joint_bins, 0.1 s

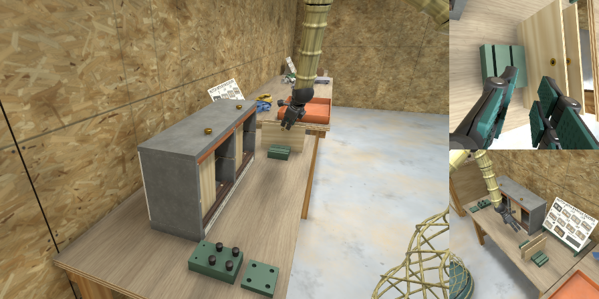R joints 125 9 -20 120 -127 -27 138, 589 -577 224, 15 -61 -77, -53 -71 46, 26. Torso joints 798. Base. Camera 703 652 632, 15 -90 -42, -99 -16 -1

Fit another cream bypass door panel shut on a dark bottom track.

135 138 122 127 116 141 118 59 128 128 128 128
